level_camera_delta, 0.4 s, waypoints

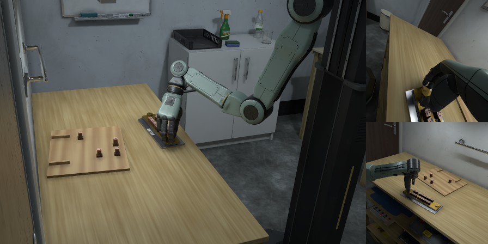R -14 734 1393, 0 100 0, -35 0 -94, 31, tips 19 31 148, 31 81 150, 8 82 150, -13 48 80. Base. Camera 774, 2 43 90, 100 -4 0

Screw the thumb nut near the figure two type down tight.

R500501500500500500495t500504501i500496500m500496500r500500499 B500500500
